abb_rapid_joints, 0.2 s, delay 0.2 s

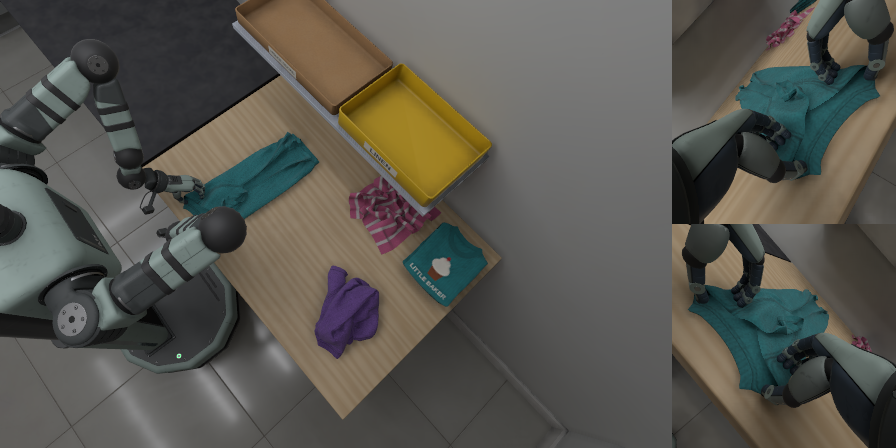R joints 106 8 35 137 34 63 6, 345 -61 836, 2 16 -99, 97 23 5, 36, tips 12 15 104, 18 64 105, 3 64 105, -11 64 102. L joints 107 11 31 137 21 61 -8, 350 67 837, 1 -15 -99, -96 26 -5, 36, tips 13 -15 105, 17 -64 105, 3 -64 105, -11 -64 103. Torso joints 752. Base. Camera 360 -531 1963, 24 22 -95, 78 -63 6
T_ROB_R: MoveAbsJ [105.6,8.0,35.0,136.8,33.8,63.0,5.9], vmax, fine, tool0;
T_ROB_R: g_MoveTo 36.2;
T_ROB_R: Set_thumb [12.5,14.9,104.4];
T_ROB_R: Set_index [17.7,63.8,105.2];
T_ROB_R: Set_middle [3.3,63.7,105.1];
T_ROB_R: Set_ring [-10.7,63.8,102.3];
T_ROB_L: MoveAbsJ [107.5,11.3,31.0,136.9,21.5,61.5,-8.4], vmax, fine, tool0;
T_ROB_L: g_MoveTo 36.0;
T_ROB_L: Set_thumb [12.9,-15.1,104.6];
T_ROB_L: Set_index [17.4,-63.7,105.4];
T_ROB_L: Set_middle [3.3,-63.6,105.5];
T_ROB_L: Set_ring [-10.5,-64.3,102.5];
Set_torso [751.9];
Set_base [0.0,0.0,0.0];

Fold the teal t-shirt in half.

T_ROB_R: MoveAbsJ [105.2,8.2,34.6,136.4,32.6,63.0,4.6], vmax, fine, tool0;
T_ROB_R: g_MoveTo 36.0;
T_ROB_R: Set_thumb [12.4,15.2,104.4];
T_ROB_R: Set_index [17.7,63.6,105.2];
T_ROB_R: Set_middle [3.2,63.8,105.3];
T_ROB_L: MoveAbsJ [106.9,11.2,30.9,136.2,20.9,61.5,-9.0], vmax, fine, tool0;
T_ROB_L: g_MoveTo 35.7;
T_ROB_L: Set_thumb [13.1,-15.3,104.6];
T_ROB_L: Set_index [17.5,-63.5,105.4];
T_ROB_L: Set_ring [-10.5,-64.2,101.5];
Set_base [0.1,-0.2,0.0];
